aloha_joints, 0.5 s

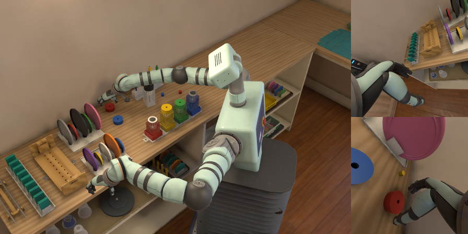R joints 87 29 -67 36 73 -52 11, 773 -178 48, 19 -34 -92, 87 49 0, 71, tips 12 -2 105, 20 82 105, 6 81 106. L joints 66 114 -57 111 105 -57 48, 485 465 201, 0 0 -100, -99 -14 0, 60, tips 13 -3 104, 20 -75 105, 6 -76 105. Torso joints 188. Base. Camera -23 1183 1361, 21 -70 -68, -96 -29 0
[1.147, 1.998, -0.996, 1.942, 1.833, -0.993, 0.844, 0.75, 0.013, -0.003, 0.104, 0.020, -0.075, 0.105, 0.006, -0.076, 0.105, 1.512, 0.498, -1.171, 0.633, 1.275, -0.905, 0.193, 0.88, 0.012, -0.002, 0.105, 0.020, 0.082, 0.105, 0.006, 0.081, 0.106, 0.188, 0.000, 0.000, 0.000]

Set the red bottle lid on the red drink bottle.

[1.147, 1.997, -0.996, 1.942, 1.833, -0.993, 0.844, 0.75, 0.013, -0.002, 0.105, 0.020, -0.075, 0.105, 0.006, -0.076, 0.105, 1.490, 0.479, -1.175, 0.609, 1.253, -0.868, 0.185, 0.88, 0.013, -0.002, 0.104, 0.020, 0.082, 0.106, 0.005, 0.081, 0.106, 0.188, 0.000, 0.000, 0.000]
